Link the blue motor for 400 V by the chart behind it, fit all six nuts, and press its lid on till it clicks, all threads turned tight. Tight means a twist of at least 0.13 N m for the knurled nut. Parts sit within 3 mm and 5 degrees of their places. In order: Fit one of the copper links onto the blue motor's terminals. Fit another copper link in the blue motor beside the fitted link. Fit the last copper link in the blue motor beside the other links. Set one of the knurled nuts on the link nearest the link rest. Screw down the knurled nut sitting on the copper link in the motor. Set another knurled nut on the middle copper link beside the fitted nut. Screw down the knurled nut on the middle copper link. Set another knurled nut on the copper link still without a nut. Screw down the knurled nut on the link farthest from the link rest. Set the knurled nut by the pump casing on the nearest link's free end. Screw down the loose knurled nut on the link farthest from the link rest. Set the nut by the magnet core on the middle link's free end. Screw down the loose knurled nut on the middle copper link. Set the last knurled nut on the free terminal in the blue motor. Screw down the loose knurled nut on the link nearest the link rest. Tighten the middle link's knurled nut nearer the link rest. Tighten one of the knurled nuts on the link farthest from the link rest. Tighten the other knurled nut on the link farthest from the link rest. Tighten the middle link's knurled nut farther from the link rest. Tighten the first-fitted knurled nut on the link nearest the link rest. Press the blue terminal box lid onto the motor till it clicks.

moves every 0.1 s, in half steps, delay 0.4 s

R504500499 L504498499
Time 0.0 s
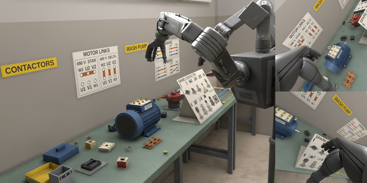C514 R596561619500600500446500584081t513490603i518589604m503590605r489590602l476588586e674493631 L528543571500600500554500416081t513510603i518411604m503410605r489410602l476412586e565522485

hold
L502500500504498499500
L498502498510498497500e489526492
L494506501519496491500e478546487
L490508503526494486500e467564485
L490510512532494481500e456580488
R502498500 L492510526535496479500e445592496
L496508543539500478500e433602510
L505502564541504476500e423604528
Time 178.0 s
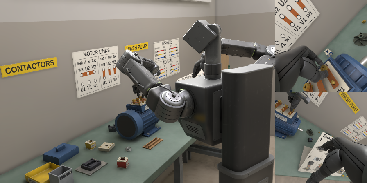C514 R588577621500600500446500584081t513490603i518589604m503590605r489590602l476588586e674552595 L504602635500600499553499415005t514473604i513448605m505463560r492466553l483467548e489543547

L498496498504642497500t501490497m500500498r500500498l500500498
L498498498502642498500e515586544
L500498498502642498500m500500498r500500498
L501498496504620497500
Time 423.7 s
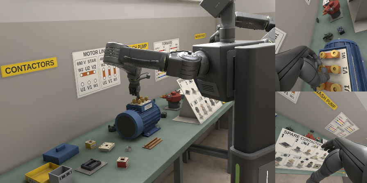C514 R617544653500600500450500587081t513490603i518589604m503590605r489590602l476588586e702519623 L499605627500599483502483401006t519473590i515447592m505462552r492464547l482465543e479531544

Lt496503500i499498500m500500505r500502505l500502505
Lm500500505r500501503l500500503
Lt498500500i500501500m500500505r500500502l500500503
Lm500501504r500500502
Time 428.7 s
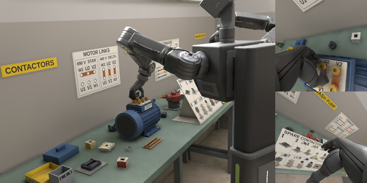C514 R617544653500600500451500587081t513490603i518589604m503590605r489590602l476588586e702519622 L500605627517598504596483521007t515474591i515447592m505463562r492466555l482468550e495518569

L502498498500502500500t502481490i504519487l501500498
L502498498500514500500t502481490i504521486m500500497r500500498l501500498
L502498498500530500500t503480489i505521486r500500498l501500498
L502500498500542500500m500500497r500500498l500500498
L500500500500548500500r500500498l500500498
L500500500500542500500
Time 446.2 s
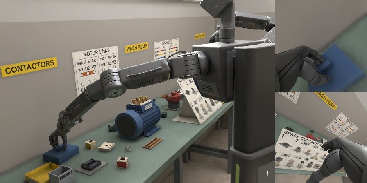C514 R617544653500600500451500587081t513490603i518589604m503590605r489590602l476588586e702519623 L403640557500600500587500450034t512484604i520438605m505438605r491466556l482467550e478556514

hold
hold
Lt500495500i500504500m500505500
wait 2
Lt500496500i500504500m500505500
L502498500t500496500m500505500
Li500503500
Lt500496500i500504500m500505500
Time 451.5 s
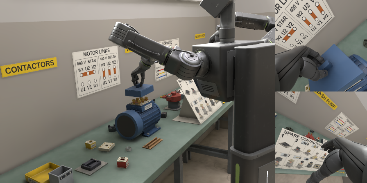C514 R617544654500600500451500587081t513490603i518589604m503590605r489590602l476588586e702519622 L503588626500600500583500444010t512472605i520450605m505450606r492465547l482465543e488513551

hold
hold
hold
L499496496
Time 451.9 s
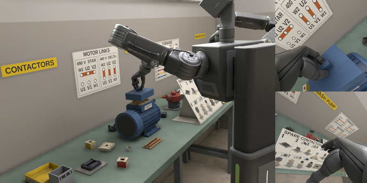C514 R617544653500600500451500587081t513490603i518589604m503590605r489590602l476588586e702519622 L503589625500600500583501444010t512472605i520450605m505450606r492465547l482465543e488514552

hold
hold
hold
L499498496
L495500497500500498500
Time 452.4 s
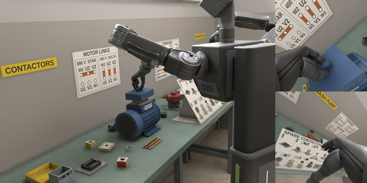C514 R617544653500600500451500587081t513490603i518589604m503590605r489590602l476588586e702519622 L503589626500600501583500444010t512472605i520450605m505450606r492465547l482465543e487514552

L491502495499502494500
L489504494501502492500
L487504494501502492500
L489506494501500492500
L491508495501500490500
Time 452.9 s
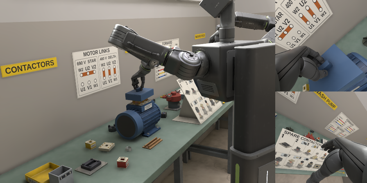C514 R617544654500600500451500587081t513490603i518589604m503590605r489590602l476588586e702519622 L503589625501600500582499443010t512472605i520450605m505450606r492465547l482465543e487514551

L493510497501500490500t501486495i498508497r500499499
L497510496
L500512498
L502512498
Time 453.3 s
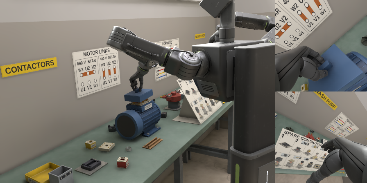C514 R617544653500600500451500587081t513490603i518589604m503590605r489590602l476588586e702519622 L501590625505600500582496443010t512472605i520450605m505450606r492465547l482465543e485516548

L502512498e492520501
L502512498e492524503
L500510498e492524501
L499508496e496514503
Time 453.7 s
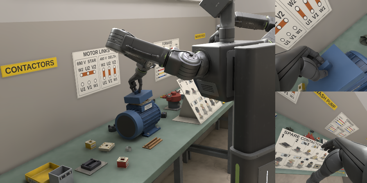C514 R617544653500600500451500587081t513490603i518589604m503590605r489590602l476588586e702519622 L500593625509600501582493443010t512472604i520450605m505450605r492464547l482465543e484518548

L504504497
L508502499
L512500500500500502500
L514498500
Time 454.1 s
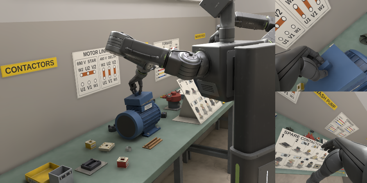C514 R617544653500600500451500587081t513490603i518589604m503590605r489590602l476588586e702519622 L500595625509600500582493443010t512472604i520450605m505450605r492464547l482465543e483521548

L514498500501500504500
L512500498501500508500
L508502499499500510500
L506502497499500510500
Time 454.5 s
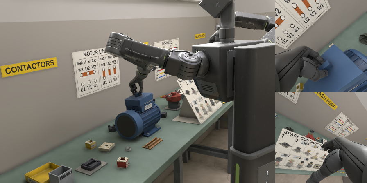C514 R617544653500600500451500587081t513490603i518589604m503590605r489590602l476588586e702519622 L502596625508600501582493443010t512472605i520450605m505450605r492464547l482465543e483522549

L504502497499500510500
L501504496
hold
L499504496500500502500
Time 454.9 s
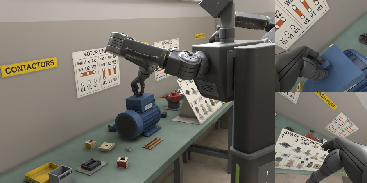C514 R617544653500600500451500587081t513490603i518589604m503590605r489590602l476588586e702519622 L503597625504600501582497443010t512472604i520450605m505450605r492464547l482465543e484521552

Lt500486495i499507498m500507497
hold
hold
hold
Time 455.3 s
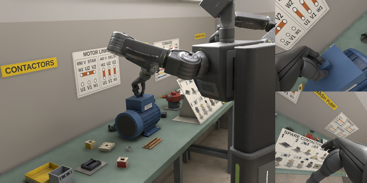C514 R617544654500600500451500587081t513490603i518589604m503590605r489590602l476588586e702519622 L503598625501600501582500443010t512472604i520450605m505450605r492464547l482465543e485521553

L497504496
L497508496
L497510496
L499514496
L497518496
L497520496
L497524496t502485495i499506498
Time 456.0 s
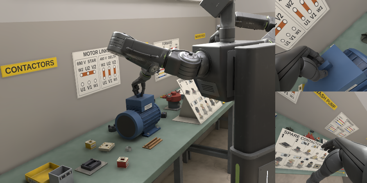C514 R618544653500600500451500587081t513490603i518589604m503590605r489590602l476588586e702519623 L503598625500600501582500443009t512472604i520450605m505450605r492464547l482465543e485522553

L497528496
L497530496
L497532496
L497536496
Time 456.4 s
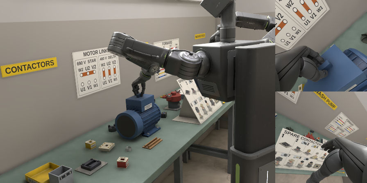C514 R618544653500600500451500587081t513490603i518589604m503590605r489590602l476588586e702519623 L503598625500600501582501443009t512472604i520450605m505450605r492464547l482465543e485522553

L496500501500500500500
L496500499498500500500
hold
R498498498
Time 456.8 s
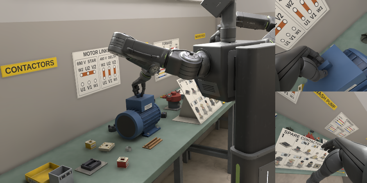C514 R618544653500600500451500587081t513490603i518589604m503590605r489590602l476588586e702519623 L503598625500600502582501443009t512472604i520450605m505450605r492464547l482465543e485522553

hold
hold
L500498498
hold
